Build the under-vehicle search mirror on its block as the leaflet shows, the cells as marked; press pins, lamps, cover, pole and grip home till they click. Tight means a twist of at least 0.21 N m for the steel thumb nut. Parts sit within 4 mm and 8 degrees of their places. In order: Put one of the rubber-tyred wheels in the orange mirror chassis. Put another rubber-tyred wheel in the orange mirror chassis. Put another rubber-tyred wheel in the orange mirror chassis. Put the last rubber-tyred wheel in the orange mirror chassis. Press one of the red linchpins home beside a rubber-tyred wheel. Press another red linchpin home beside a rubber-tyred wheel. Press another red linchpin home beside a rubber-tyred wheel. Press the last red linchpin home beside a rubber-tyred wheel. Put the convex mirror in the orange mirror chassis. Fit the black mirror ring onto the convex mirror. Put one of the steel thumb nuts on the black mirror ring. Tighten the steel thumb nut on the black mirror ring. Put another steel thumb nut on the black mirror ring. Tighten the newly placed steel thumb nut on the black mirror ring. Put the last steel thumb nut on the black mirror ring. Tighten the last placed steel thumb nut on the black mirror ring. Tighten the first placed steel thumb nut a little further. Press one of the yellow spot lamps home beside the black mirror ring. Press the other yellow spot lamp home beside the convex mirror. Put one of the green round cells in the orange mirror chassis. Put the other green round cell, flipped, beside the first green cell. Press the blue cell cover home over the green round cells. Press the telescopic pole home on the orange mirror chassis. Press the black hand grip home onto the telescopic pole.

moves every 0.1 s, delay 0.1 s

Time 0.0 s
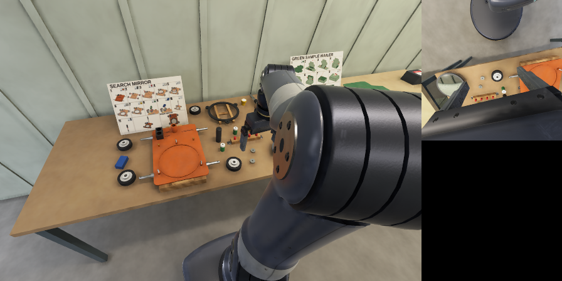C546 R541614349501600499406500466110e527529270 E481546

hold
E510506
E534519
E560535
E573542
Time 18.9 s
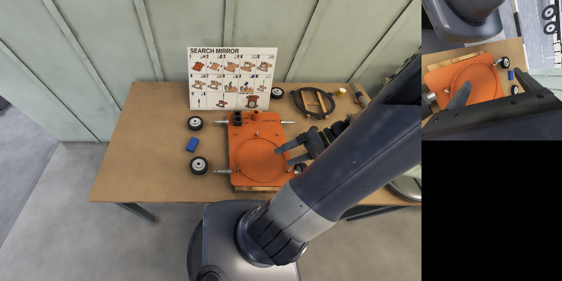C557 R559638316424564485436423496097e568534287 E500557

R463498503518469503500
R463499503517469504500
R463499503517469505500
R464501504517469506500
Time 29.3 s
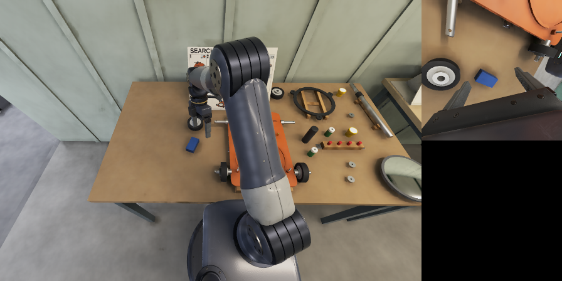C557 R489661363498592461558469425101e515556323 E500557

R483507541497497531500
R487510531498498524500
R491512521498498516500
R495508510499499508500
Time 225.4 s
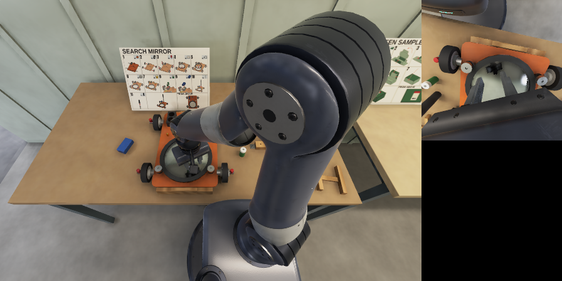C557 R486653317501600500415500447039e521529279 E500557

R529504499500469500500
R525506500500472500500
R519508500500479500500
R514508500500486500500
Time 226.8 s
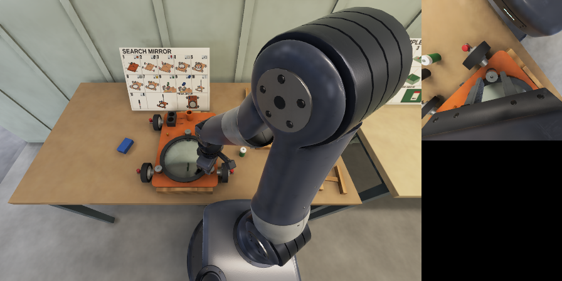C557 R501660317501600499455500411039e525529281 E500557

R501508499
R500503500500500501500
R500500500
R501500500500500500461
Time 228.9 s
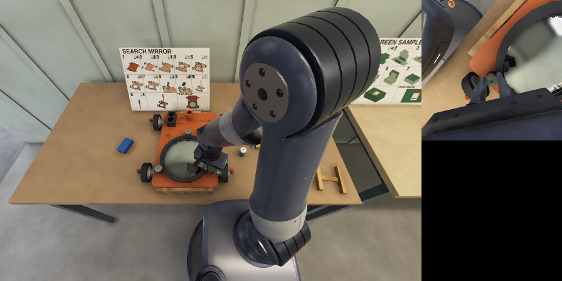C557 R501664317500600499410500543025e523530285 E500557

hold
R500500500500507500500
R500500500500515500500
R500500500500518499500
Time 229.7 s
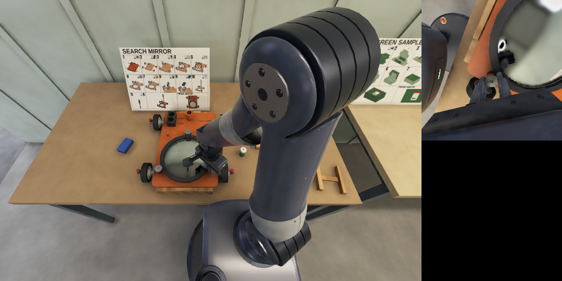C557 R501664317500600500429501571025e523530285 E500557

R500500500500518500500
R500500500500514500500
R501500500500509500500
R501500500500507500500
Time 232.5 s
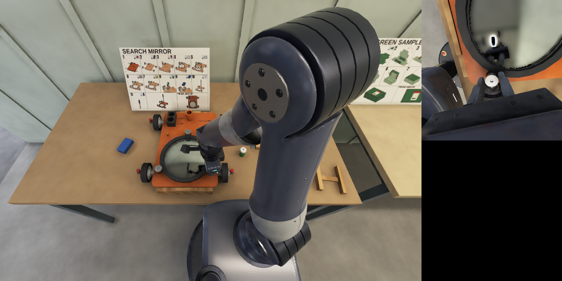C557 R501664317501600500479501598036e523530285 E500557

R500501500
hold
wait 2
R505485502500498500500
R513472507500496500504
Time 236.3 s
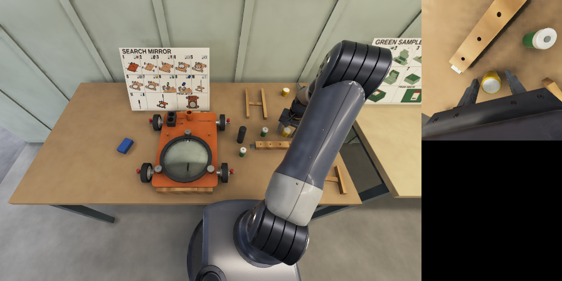C557 R590679371500600499412501548060e568556322 E500557

R500500499500500500462
hold
hold
hold
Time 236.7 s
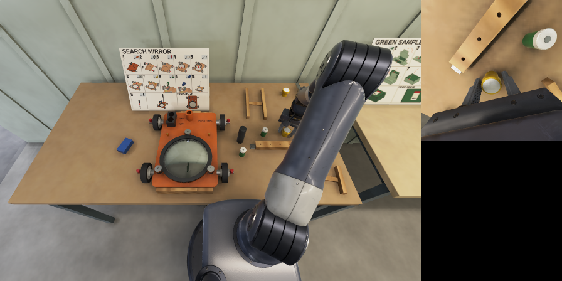C557 R590679371500600499412501548042e568556322 E500557

hold
hold
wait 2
R497485501
R492469503500498500500
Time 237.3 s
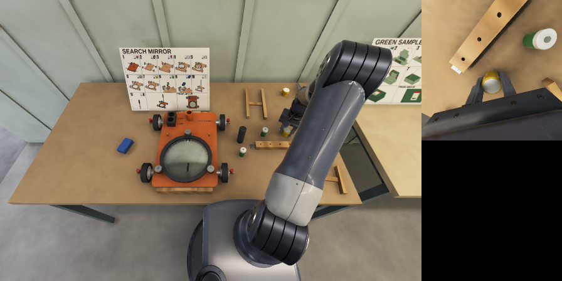C557 R590678371500600499412501548036e568556322 E500557

R478461507501495500500
R462461510500491500500
R449467511500488500500
R443475510500487501500
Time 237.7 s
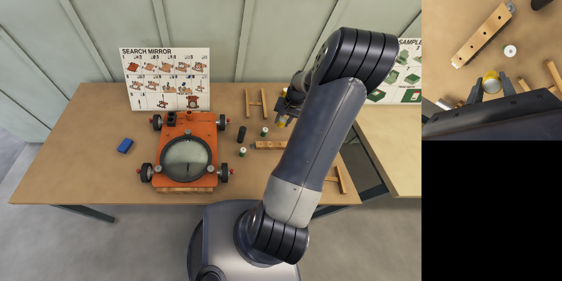C557 R578662375501600499408501539036e560547316 E500557

R439482507500486501500
R438486504500486500500
R437489499500486500500
R437491495500485501500
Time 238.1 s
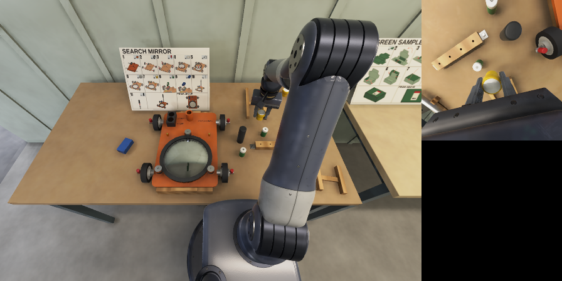C557 R552654377501600500402501520036e546542313 E500557

R437494492500485501500
R437497488499485501500
R439499484500484501500
R441500481500484501500
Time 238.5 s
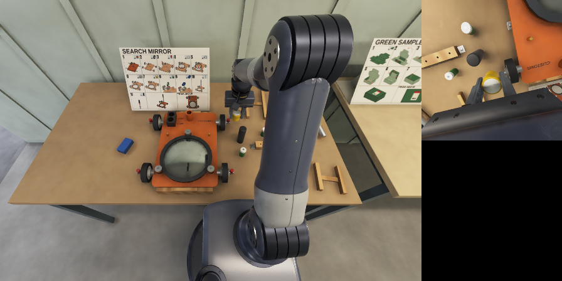C557 R524652373501600499400501497036e534539309 E500557

R446504478500486501500
R454506479500488500500
R466509482500491500500
R478510488500494501500
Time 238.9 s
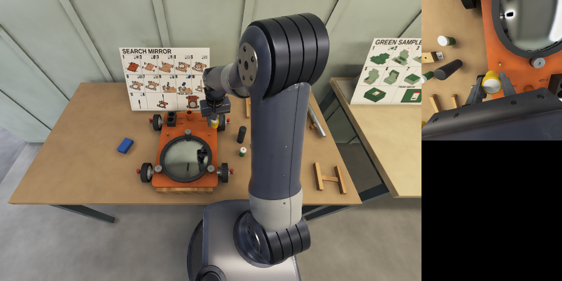C557 R502653364502600500403501476036e524538305 E500557

R490507494
hold
hold
hold
hold
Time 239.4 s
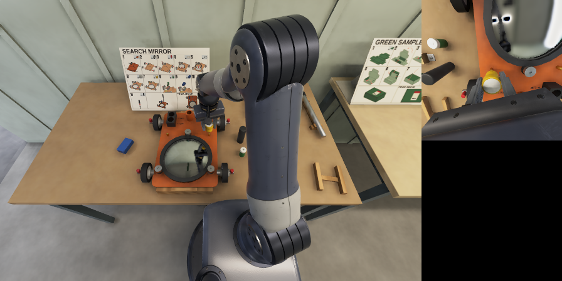C557 R498656362501600500404500473036e521539305 E500557

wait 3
R501508499500499500500
R501515498
R501515498
R500512499
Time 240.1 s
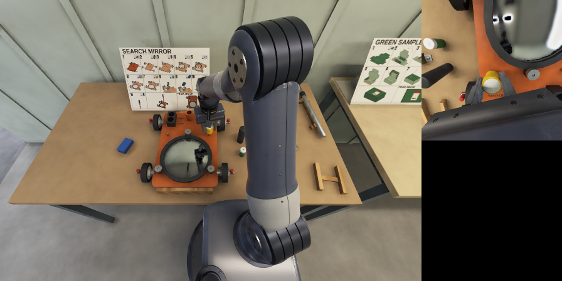C557 R499660361501600500404500472036e521540306 E500557

R501512499
R501512499
R500507500
hold
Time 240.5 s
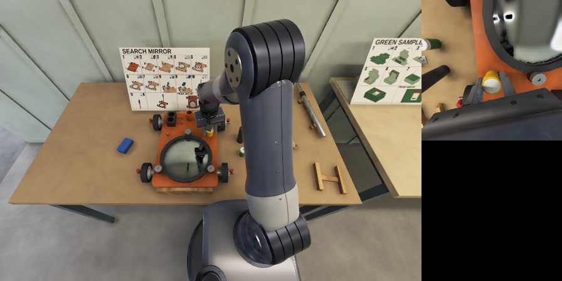C557 R499664361500600500404500472036e520542309 E500557

hold
hold
R501504500
R501508500
R501510499
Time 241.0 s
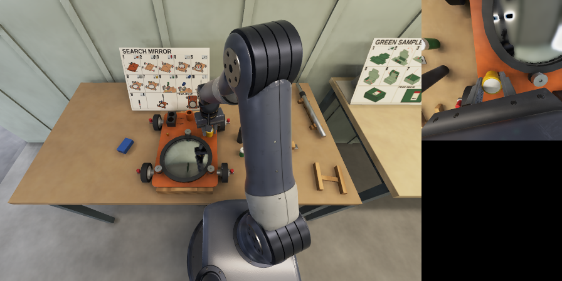C557 R499666361501600500404500472036e519542310 E500557

R500508499
R501507499
hold
R501504499
R501501499
R501500499
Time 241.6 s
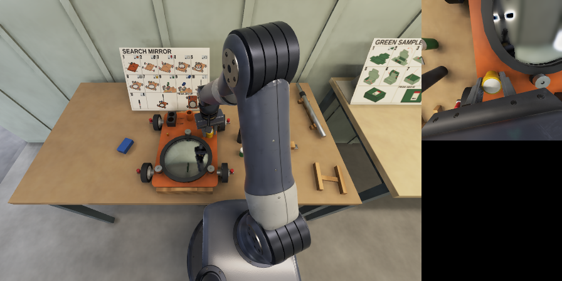C557 R499667361501600500404501472036e519543311 E500557

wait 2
R501500499499500500514
hold
R501500500500500500500
R500500500
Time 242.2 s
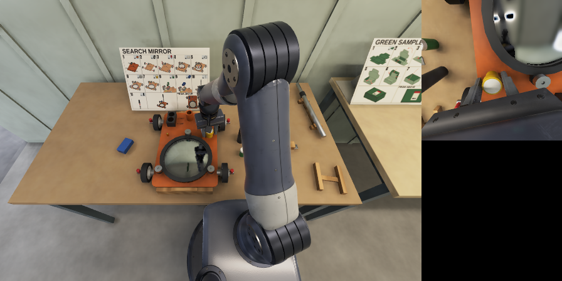C557 R499667361501600499404500472047e519543311 E500557

hold
hold
hold
R500485500
R503470502501500500500
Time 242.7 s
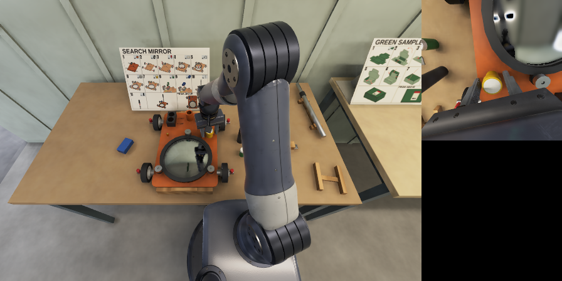C557 R499666361501600499404501472050e519543311 E500557

R516469511503502500500
R530477522504504500500
R542485532506506500500
R548493537507507500503
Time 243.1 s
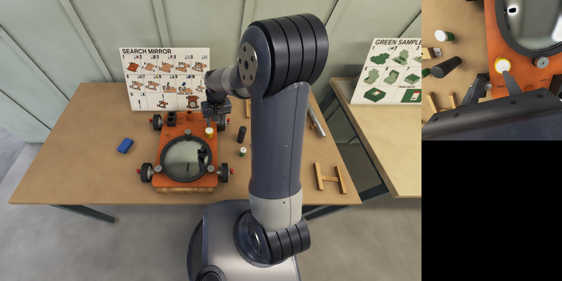C557 R507654368501600504403501476050e524539305 E500557

R551498538507507500500
R551500537507507500500
R551501538508507500500
R551502539508507499500
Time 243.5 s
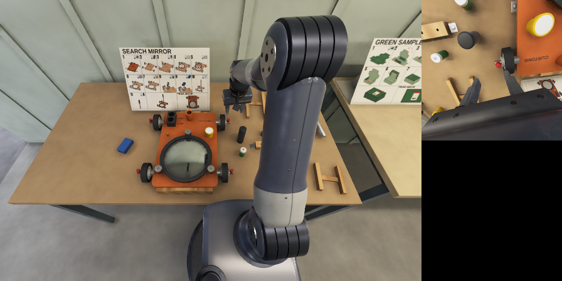C557 R529653385501599514401503487053e534540310 E500557

R550503538507507499500
R551503538507507500503
R552504538508507500500
R551504538508507499500
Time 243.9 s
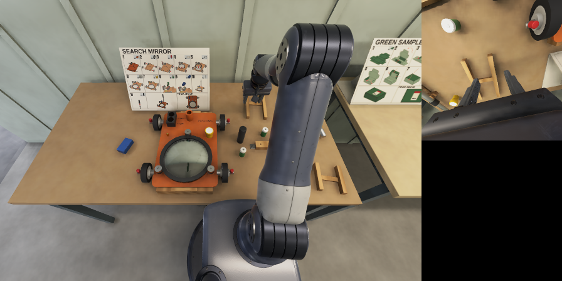C557 R551654402503597524400503498056e543546318 E500557

R550505538508507499500
R550506538508507500500
R550506537508507500500
R550507538508507500503
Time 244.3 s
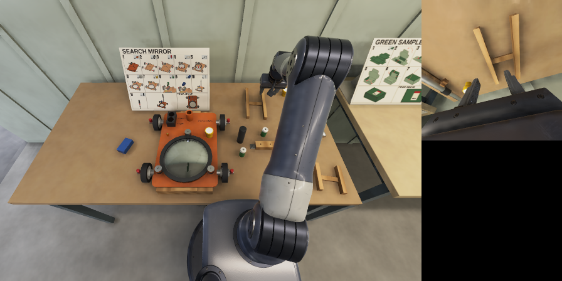C557 R573656418506594534400503509056e553555326 E500557

R549508538508507500500
R549510537507507499500
R545511534507506499500
R538513529506505500500
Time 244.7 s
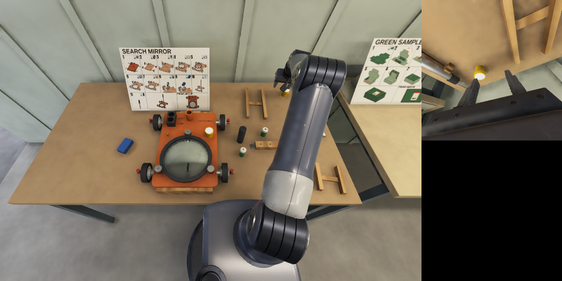C557 R594660435510590543402502519059e563570335 E500557

R528513521505504500500
R518513514504503500500
R508507507
R502503502
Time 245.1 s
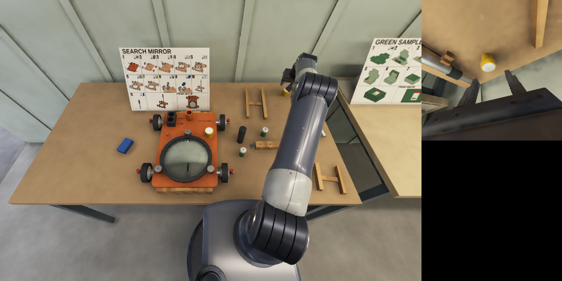C557 R605665443512587547403500524059e570585340 E500557

hold
hold
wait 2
R499499499
hold
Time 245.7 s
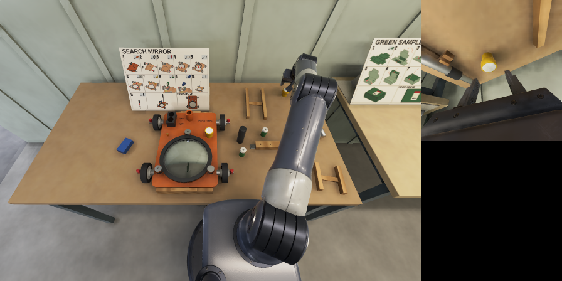C557 R605665443512587548403500524059e570586340 E500557

hold
hold
R500514500
R501526500
R500529500499500499500
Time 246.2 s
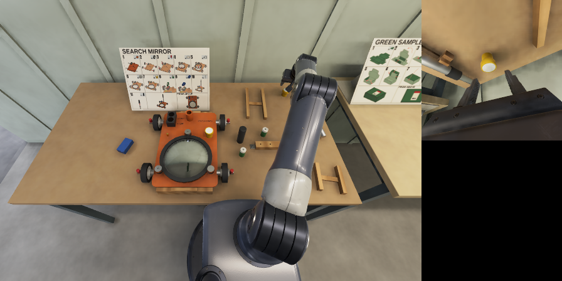C557 R605667443512587548403500524059e570587341 E500557

R500523500
R500515499500500500500
hold
R500500499
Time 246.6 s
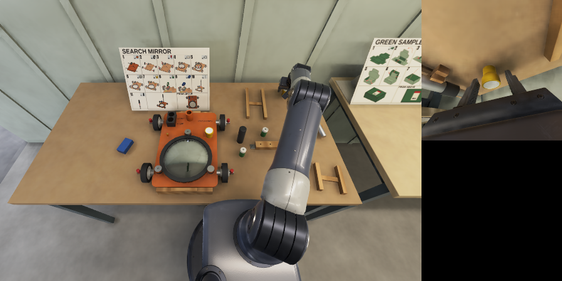C557 R605677443513587547403501524059e571593342 E500557

R499500499500500500462
hold
R500500500
hold
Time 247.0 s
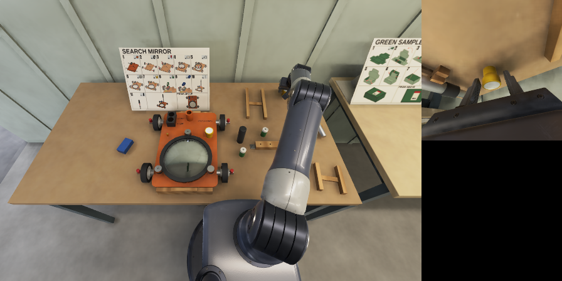C557 R605677443513587547403501524049e571593342 E500557

hold
hold
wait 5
R501500499
hold
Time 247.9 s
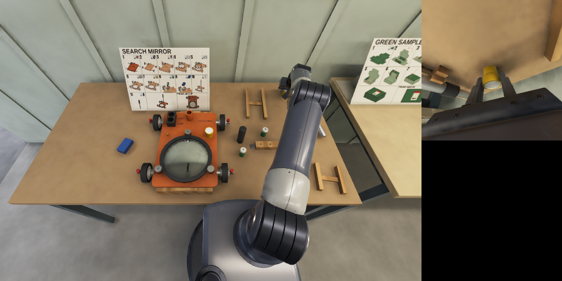C557 R605677443513587547403501524036e571593342 E500557

hold
hold
R496485498500499500500
R489469494501497500500
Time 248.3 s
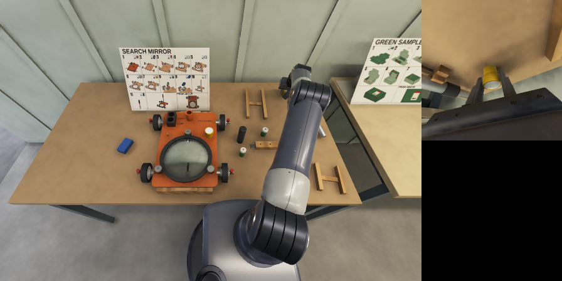C557 R605677443513587547403501524036e571593342 E500557

R472463487501493500500
R456467479500488500500
R446472474500485500500
R443479471499483501500
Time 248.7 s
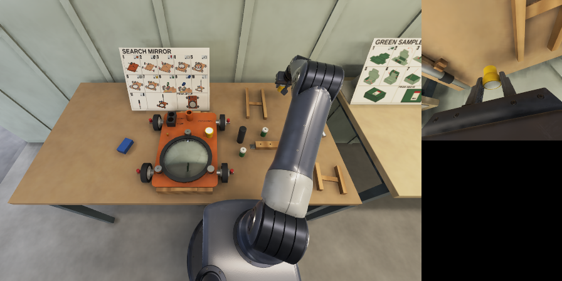C557 R591662436507587550401501511036e566575337 E500557

R441485470499483501500
R441487470500483500500
R440489470500482500500
R440491470499482501500
